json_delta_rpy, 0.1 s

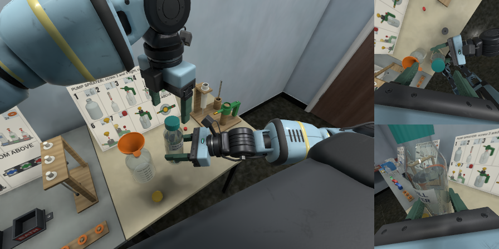R 428 -107 961, 50 81 -31, 85 -53 1, 55. L 429 -116 1124, 1 0 -100, -90 -44 -1, 86. Base. Head -24 47. Camera 145 -34 1386, 62 -28 -74, -41 -91 0

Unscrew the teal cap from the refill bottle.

{"right": {"grip": 0.41}, "left": {"position": {"x": -0.1, "y": -0.6, "z": 0.0}, "rotation": {"roll": 0.1, "pitch": 0.2, "yaw": 0.0}, "grip": 0.75}}
